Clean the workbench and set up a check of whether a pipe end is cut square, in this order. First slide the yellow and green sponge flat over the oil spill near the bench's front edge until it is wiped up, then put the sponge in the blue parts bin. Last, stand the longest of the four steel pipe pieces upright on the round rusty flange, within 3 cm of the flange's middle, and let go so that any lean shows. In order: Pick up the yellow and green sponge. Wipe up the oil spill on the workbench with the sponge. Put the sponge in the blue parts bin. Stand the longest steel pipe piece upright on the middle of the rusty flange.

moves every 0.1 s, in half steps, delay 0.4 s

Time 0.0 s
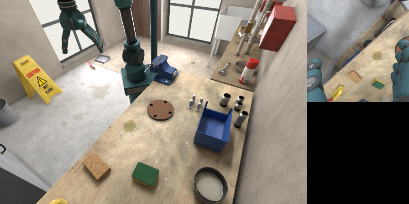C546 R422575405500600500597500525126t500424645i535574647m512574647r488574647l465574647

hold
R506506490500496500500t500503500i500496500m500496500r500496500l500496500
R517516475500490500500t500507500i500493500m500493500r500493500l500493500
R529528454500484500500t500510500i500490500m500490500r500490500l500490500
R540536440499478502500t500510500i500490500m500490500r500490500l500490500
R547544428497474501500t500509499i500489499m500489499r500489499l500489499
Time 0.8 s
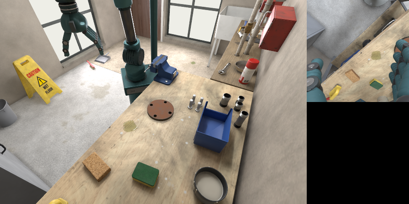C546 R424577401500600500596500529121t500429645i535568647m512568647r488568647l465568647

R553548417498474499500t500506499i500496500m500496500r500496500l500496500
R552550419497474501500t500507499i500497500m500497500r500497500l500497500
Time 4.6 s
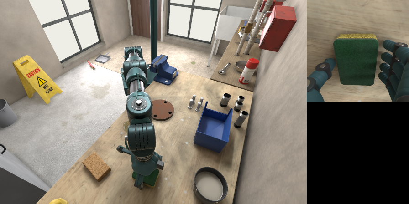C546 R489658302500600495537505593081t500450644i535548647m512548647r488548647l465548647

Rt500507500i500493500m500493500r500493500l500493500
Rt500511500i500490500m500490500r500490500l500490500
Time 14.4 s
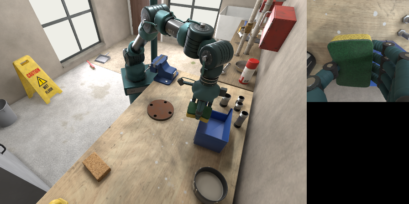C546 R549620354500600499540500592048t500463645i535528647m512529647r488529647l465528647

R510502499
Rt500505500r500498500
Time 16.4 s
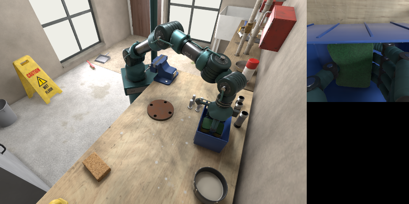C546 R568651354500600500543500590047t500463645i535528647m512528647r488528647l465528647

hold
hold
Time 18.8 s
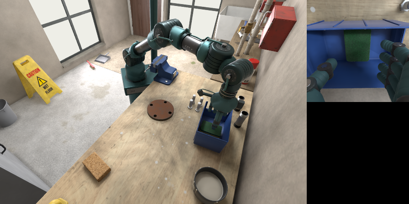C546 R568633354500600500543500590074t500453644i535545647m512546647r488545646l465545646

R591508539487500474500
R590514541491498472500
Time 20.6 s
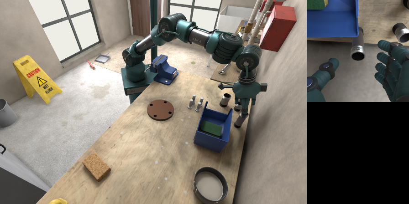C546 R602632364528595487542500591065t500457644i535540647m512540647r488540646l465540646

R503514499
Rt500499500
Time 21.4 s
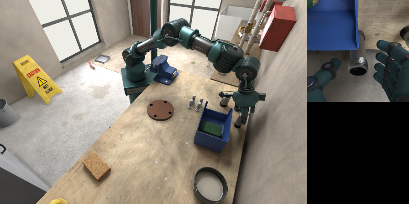C546 R605642363528595487542500591061t500460644i535538647m512539647r488538646l465539646

Rt500510500i500490500m500490500r500490500l500490500
Rt500512500i500488500m500489500r500488500l500488500
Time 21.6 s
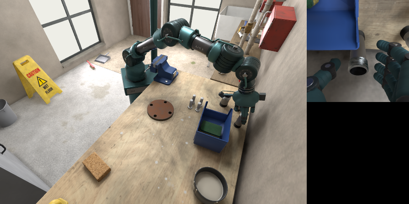C546 R605642363528595487542500591061t500460644i535538647m512539647r488538646l465539646

Rt500512500i500488500m500488500r500488500l500488500
Rt500512500i500488500m500488500r500488500l500488500
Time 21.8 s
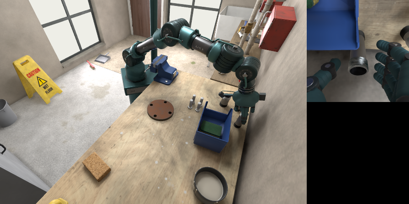C546 R605642363528595487542500591059t500460644i535537647m512538647r488538647l465538646

Rt500503499i500499500m500498499r500499500l500499500
Rt500510497i500497499m500496499r500497499l500497499
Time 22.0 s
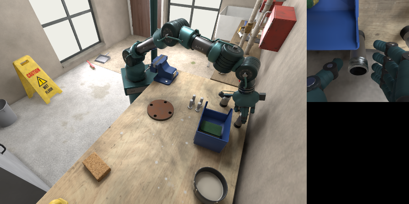C546 R605642363528595487542500591049t500465645i535532647m512532647r488532647l465532646

Rt500515495i500496499m500495498r500496499l500496499
Rt500511497i500496499m500495499r500496499l500496499
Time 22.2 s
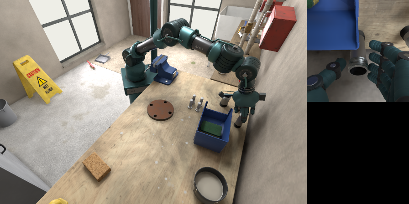C546 R605642363528595487542500591036t500471645i535525647m512525647r488525647l465525646

R499488502t500507499m500494499
R497468501501498498500t500507498i500498499m500491498r500496499l500498500
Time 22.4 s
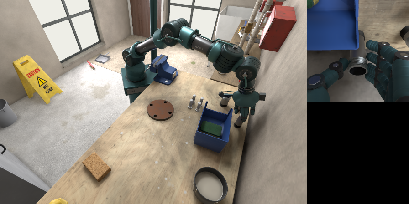C546 R605642363528595487542500591030t500474644i535522647m512523647r488522647l465522647

R493440500502498497500t500509497i500497499m500490497r500495498
R488416500502500497500t500511496i500497499m500490497r500494498l500497499
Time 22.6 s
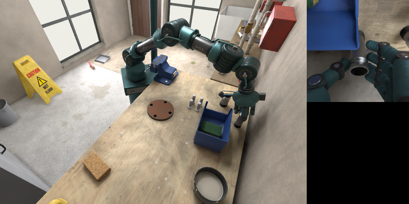C546 R605642363528595487542500591025t500478643i535520646m512523647r488520646l465520646

R489412503t500513495i500497499m500489497r500493498l500497499
R491430504t500515494i500497499m500488497r500493498l500497499
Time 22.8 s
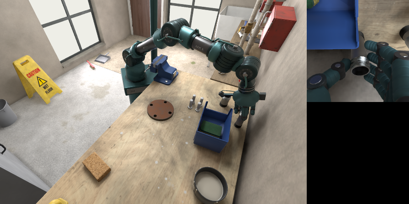C546 R605640363528595487542500591025t500479643i535519646m512524647r488521646l465519646

R492448502t500516494m500488496r500492498
R494452503t500516494i500497500m500486496r500490498l500497500
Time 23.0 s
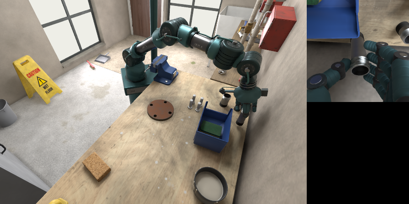C546 R604633363529595488541498591025t500479643i535517645m512523647r488520646l465518646

R489454503i500497500m500485496l500497499
R473458507503500499500r500489497
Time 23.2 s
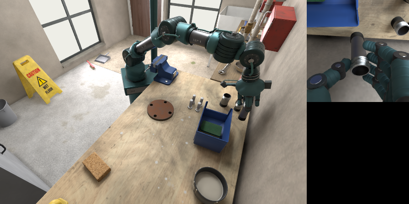C546 R603624364530595488541498591024t500480643i535516645m512523647r488520646l465516645

R456464512504502498500
R446468517t500513495
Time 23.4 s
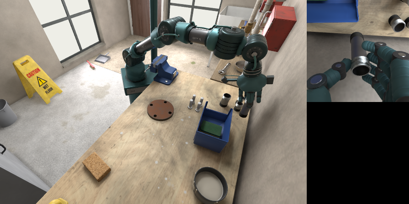C546 R602619364530595488541498591023t500481643i535514644m512524647r488521646l465515645

R432480521504504498500t500512496i500501500r500490497l500501501
R421492524505506496500t500511497m500486496
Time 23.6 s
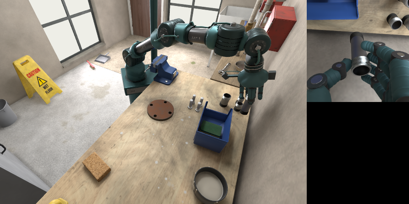C546 R601614364530595488541498591023t500481643i535512644m512524647r488521647l465513644

R411498525504506498500t500510497r500491497
R405498528501506498500m500487496
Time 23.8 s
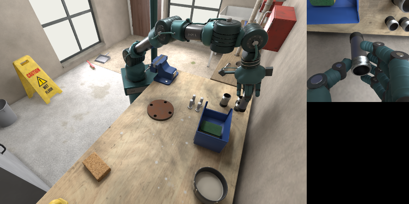C546 R596611365531595489542497591023t500481643i535512644m512524647r488521647l465512644

R397498530501510498500t500510497i500501501r500493498
R395498529500510500500m500488497l500501500
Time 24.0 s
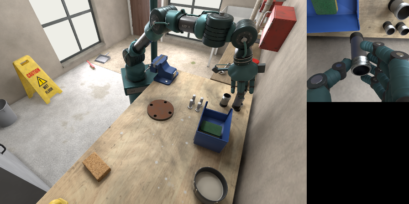C546 R589609368531594490544495590023t500480643i535512644m512523647r488521647l465513644

R397498530501512503500t500509497i500501501
R396498532501512503500i500501500m500489497
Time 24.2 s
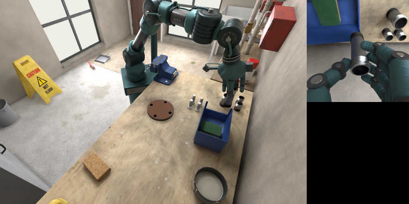C546 R579609370532594490545493589024t500480644i535512644m512523647r488520647l465514645

R397500530499514502500t500509497r500494498l500501500
R397506530498514503500t500508497i500501500
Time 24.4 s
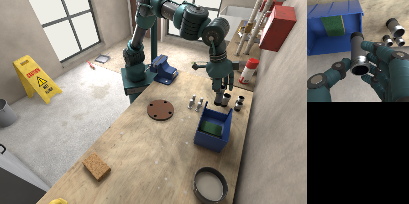C546 R568609373533594489549493587024t500479644i535513645m512523647r488520647l465514645

R399516531500514504500
R400524529500516504500
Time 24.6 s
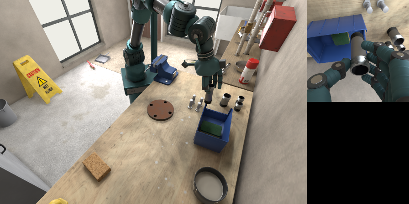C546 R557609377532594488552493585024t500479644i535514645m512523647r488520647l465514645

R402534529498516503500t500509497
R408546527497516505500
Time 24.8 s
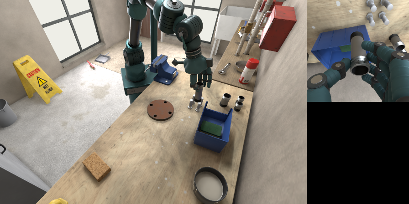C546 R546610380531594486557494582024t500479644i535514645m512523647r488520647l465515645

R415554527499516506500t500510497
R421558524500516504500
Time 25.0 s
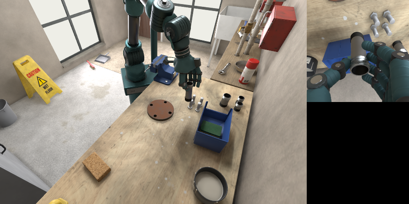C546 R536612383529594484561495579024t500479644i535514645m512523647r488520647l465515645

R433554519500514504500
R450544515500510504500
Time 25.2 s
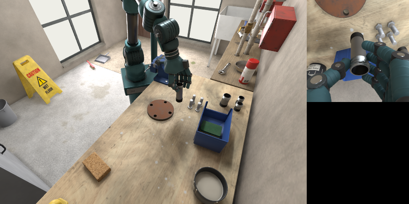C546 R525616386527594481565496576024t500479644i535514645m512522647r488520647l465515645

R468528511498506503500
R485510505499504502500
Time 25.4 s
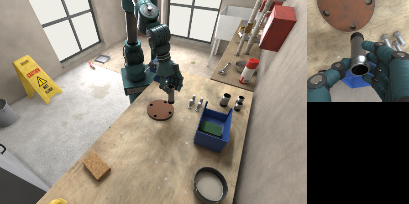C546 R517622388524595479570498572024t500479644i535514645m512522647r488520647l465515645

hold
hold
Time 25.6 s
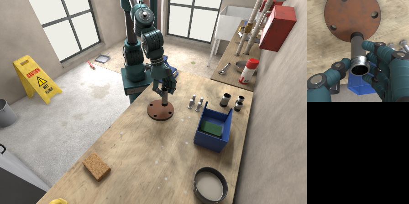C546 R510628390522595478573499568024t500479644i535514645m512522647r488520647l465515645

hold
R497512498506500501500
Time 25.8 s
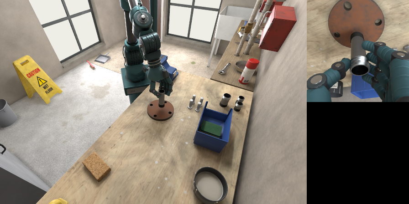C546 R507630391521595477574500567024t500479644i535514645m512522647r488520647l465515645

R495524497512500503500
R495526497512500503500
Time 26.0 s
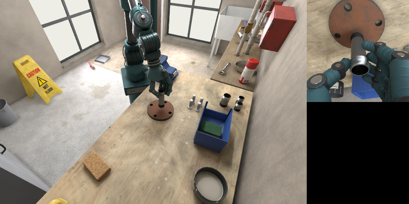C546 R507630391521595477575500566024t500479644i535514645m512522647r488520647l465515645

R496522500511500502500
R496518500
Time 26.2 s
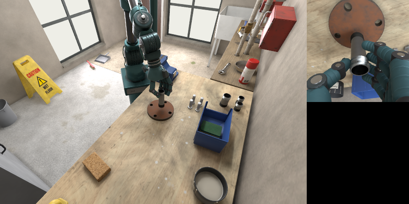C546 R507630391521595477575500567024t500479644i535514645m512522647r488520647l465515645

R498514499
R500508500
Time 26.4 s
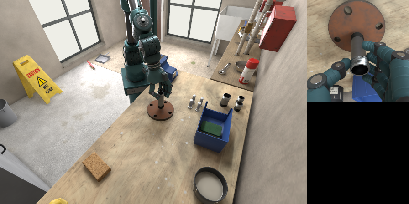C546 R506634391520596482575497566024t500479644i535514645m512522647r488520647l465515645

hold
hold
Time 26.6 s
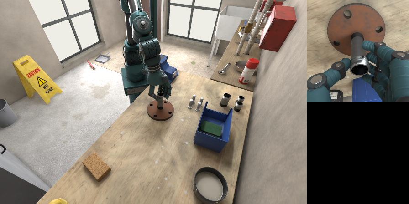C546 R506636391519597485575495566024t500479644i535514645m512522647r488520647l465515645

Rt500505499m500494498r500497499
Rt500501500m500500501r500500501
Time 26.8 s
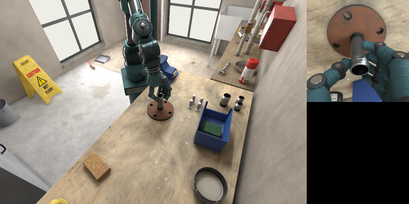C546 R506637391519597486575495566024t500479644i535514645m512522647r488520647l465515645

Rt500499500m500501500r500501500l500501500
Ri500501500m500501500
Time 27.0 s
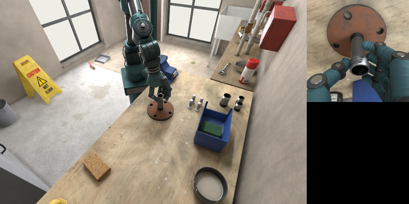C546 R506637391519597485575495566024t500479644i535514645m512522647r488520646l465515645

R500502500t500499500i500502500m500501499r500501499l500502500
Rt500498500i500503500l500502500
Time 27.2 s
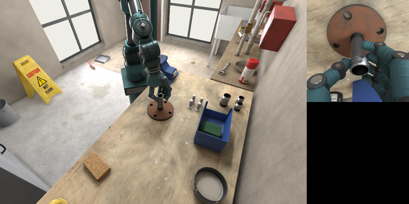C546 R506637391519597485575495566025t500479644i535514645m512523647r488520647l465515645

Rt500495499i500506500m500505499r500505499l500506500
Rt500490500i500512501m500507500r500509500l500511501
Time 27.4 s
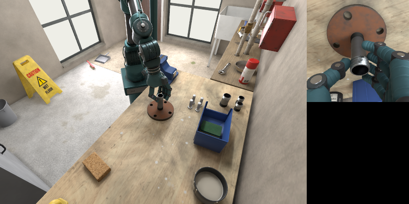C546 R506637391519597485575495566027t500478644i535514645m512524648r488521647l465515645

Rt500488500i500515501m500509499r500512500l500514501
Rt500487500i500516501m500510499r500512500l500515501
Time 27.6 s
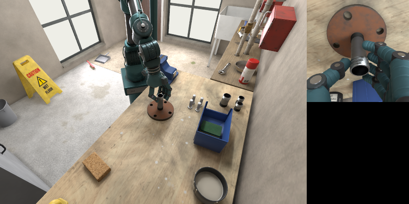C546 R506637391519597485575495566028t500477644i535515645m512524648r488522647l465516645

Rt500487500i500515501m500510500r500511500l500515501
Rt500489500r500508500
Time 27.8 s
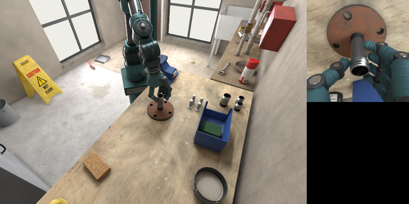C546 R506637391519597485575495566031t500475644i535518645m512526647r488524646l465519645

hold
Ri500503500m500502500l500503500
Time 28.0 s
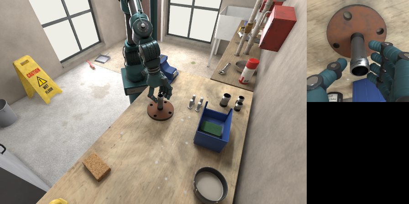C546 R506637391519597485575495566044t500469644i535527646m512532647r488531646l465527646

hold
hold
